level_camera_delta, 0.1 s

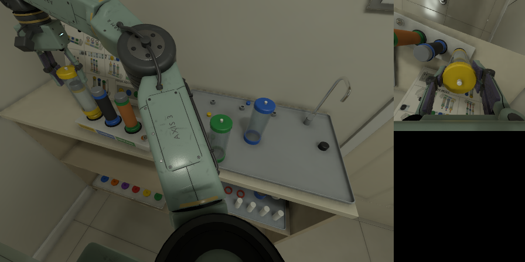R -384 282 463, 0 100 0, -100 0 -1, 55. Base. Head 18 49. Camera 1326, 0 75 66, 100 0 0

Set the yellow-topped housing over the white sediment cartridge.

R500513500500500500492 B500500500 E500500
